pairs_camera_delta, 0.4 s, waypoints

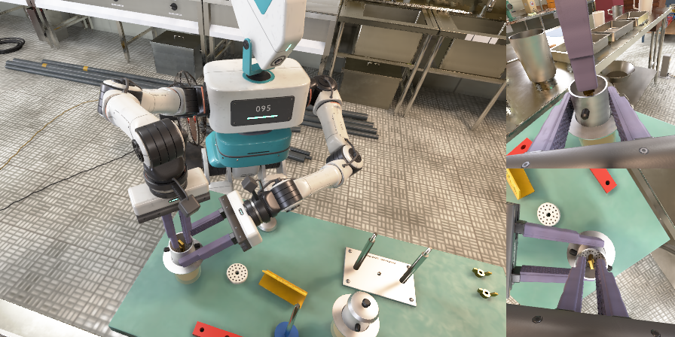R -152 147 630, -4 72 70, -89 29 -35, 16. L -155 177 660, -89 45 -8, -39 -65 65, 51. Base. Camera 699, 5 -72 -69

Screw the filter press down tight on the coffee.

R: position x=-1 y=+9 z=+9 rotation rx=+0.0 ry=-0.5 rz=-0.3 grip=-16 | L: position x=+0 y=+0 z=+0 rotation rx=+0.0 ry=-0.1 rz=+0.0 grip=-14 | base forward=+0 left=+0 turn_left=+0.0
